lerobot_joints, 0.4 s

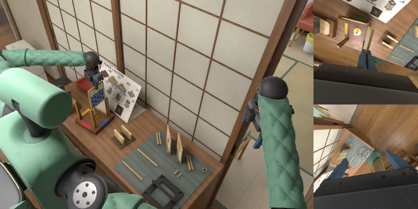R joints 112 74 -84 111 -74 112 -97, 618 -480 681, 0 0 -100, -67 -75 0, 110. L joints 58 82 -62 129 84 -90 56, 553 438 361, 0 1 -100, 17 -99 -1, 4. Torso joints 849. Camera -52 -600 1392, 53 46 -71, 69 -73 4
{"right_j1.pos": 111.6, "right_j2.pos": 74.0, "right_j3.pos": -83.7, "right_j4.pos": 111.3, "right_j5.pos": -73.7, "right_j6.pos": 112.4, "right_j7.pos": -97.4, "right_grip.pos": 100, "left_j1.pos": 58.4, "left_j2.pos": 81.6, "left_j3.pos": -62.1, "left_j4.pos": 129.2, "left_j5.pos": 84.0, "left_j6.pos": -90.3, "left_j7.pos": 56.3, "left_grip.pos": 4, "t1.pos": 849.2}

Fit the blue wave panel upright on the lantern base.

{"right_j1.pos": 111.6, "right_j2.pos": 74.0, "right_j3.pos": -83.7, "right_j4.pos": 111.3, "right_j5.pos": -73.7, "right_j6.pos": 112.4, "right_j7.pos": -97.4, "right_grip.pos": 100, "left_j1.pos": 57.1, "left_j2.pos": 81.4, "left_j3.pos": -62.8, "left_j4.pos": 128.8, "left_j5.pos": 82.6, "left_j6.pos": -88.9, "left_j7.pos": 56.2, "left_grip.pos": 0, "t1.pos": 849.0}
